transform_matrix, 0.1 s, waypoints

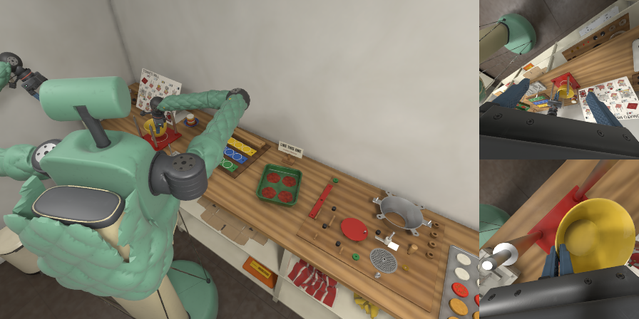R 701 216 117, 2 26 -97, 84 53 15, 5. L 520 640 424, 12 -41 -90, 96 28 0, 110. Base. Camera -454 -516 1098, 70 13 -70, 17 -99 -1
right matrix: -0.549 0.836 0.017 0.701 0.811 0.527 0.256 0.216 0.205 0.154 -0.967 0.117; gripper: 0.005
left matrix: -0.258 0.959 0.119 0.520 0.867 0.284 -0.409 0.640 -0.426 -0.003 -0.905 0.424; gripper: 0.110
base: 0.000 0.000 0.000

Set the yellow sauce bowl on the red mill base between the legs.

right matrix: -0.550 0.835 0.023 0.701 0.810 0.526 0.259 0.215 0.204 0.161 -0.966 0.100; gripper: 0.000
left matrix: -0.259 0.958 0.119 0.520 0.868 0.285 -0.407 0.640 -0.424 -0.002 -0.905 0.424
